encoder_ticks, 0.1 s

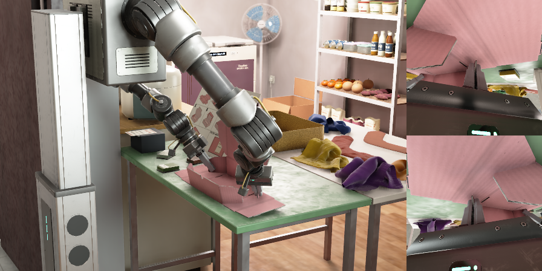R joints 30 35 -77 93 -12 -32 50, 476 -119 40, 46 44 -77, -73 69 -4, 2. L joints 34 43 -84 93 -10 -24 53, 479 186 38, 46 -44 -77, 72 69 4, 2. Torso joints 890. Base. Camera -597 -1702 707, 47 85 -24, 88 -48 0
2392,2446,1170,3105,1906,1688,2618,2,2438,2535,1095,3104,1940,1779,2654,2,890,0,0,2048

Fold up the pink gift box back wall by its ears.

2327,2379,1186,3136,2063,1486,2679,0,2370,2480,1131,3156,2039,1556,2765,0,889,0,0,2048
